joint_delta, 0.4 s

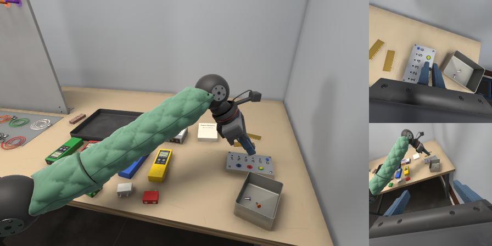R joints -1 26 -13 139 -136 68 -10, 573 -108 276, 57 66 -49, 74 -67 -3, 110. L joints 25 8 2 86 26 -82 147, 913 276 93, 48 -30 -83, -54 -84 0, 9. Torso joints 845. Camera 560 -88 479, 33 79 -52, 92 -40 -3

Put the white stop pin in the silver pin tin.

R500500500499500500500500 L452465476583468477529498
